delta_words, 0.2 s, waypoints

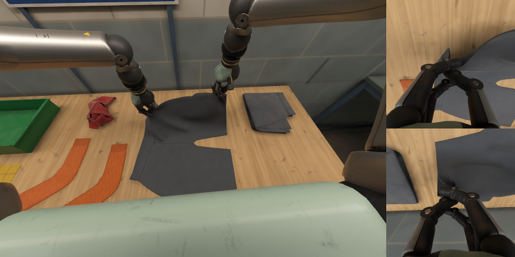R 128 398 455, 0 99 13, -100 1 -8, 0, tips 0 7 140, 23 -12 139, 0 19 151, -23 -13 139. L -210 486 415, -1 99 13, 100 1 -1, 0, tips 0 -5 139, 23 11 139, 0 -18 150, -23 11 139. Base. Head -5 57. Camera 621, 0 84 54, 100 0 0

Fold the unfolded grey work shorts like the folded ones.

R up 20 near 20 tipaway 2t500518486i500500500m500465486r500500500 L up 10 near 5 tipaway 3t500483488i500500500m500530487r500501500 B500500500 E501500
